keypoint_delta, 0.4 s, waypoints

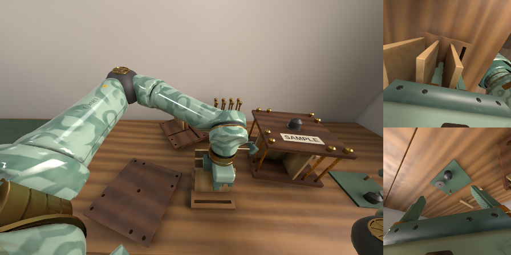R 582 311 172, 21 94 27, -81 1 59, 110. L 76 378 218, -1 100 0, -1 0 -100, 19. Base. Head 36 37. Camera 1214, 0 60 80, 100 0 0

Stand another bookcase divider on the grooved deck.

R500500500 L500494500500501519500501481 B500500500
